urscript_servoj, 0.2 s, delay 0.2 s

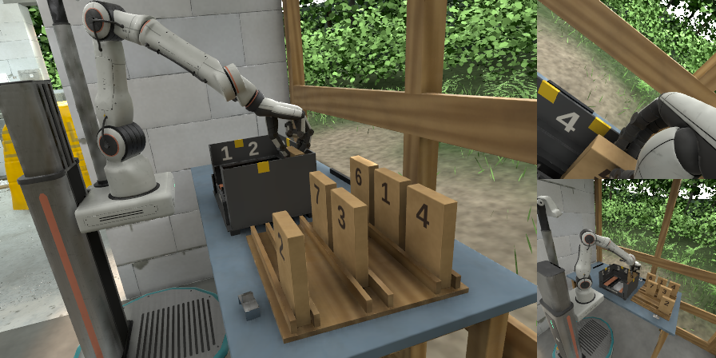R joints 32 3 122 56 32 -93, 589 -191 216, 18 1 -98, 98 3 18, 24, tips 22 43 176, 34 88 178, 9 88 178, -14 60 80, -31 60 73. Torso joints 470. Base. Camera 272 -1166 475, 21 92 -32, 96 -26 -11
servoj([0.5581, 0.0449, 2.1378, 0.9751, 0.5524, -1.6239])
rq_move(210)
set_thumb([0.022, 0.043, 0.176])
set_index([0.034, 0.088, 0.178])
set_middle([0.009, 0.088, 0.178])
set_ring([-0.014, 0.060, 0.080])
set_little([-0.031, 0.060, 0.073])
set_torso([0.470])
set_base([0.000, 0.000, 0.0000])

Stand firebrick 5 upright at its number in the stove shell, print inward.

servoj([0.5641, 0.0366, 2.1440, 0.9639, 0.5595, -1.6202])
rq_move(233)
set_thumb([0.022, 0.042, 0.177])
set_index([0.034, 0.089, 0.178])
set_middle([0.009, 0.089, 0.178])
set_ring([-0.014, 0.059, 0.080])
set_little([-0.031, 0.059, 0.073])
set_base([0.000, 0.000, 0.0004])
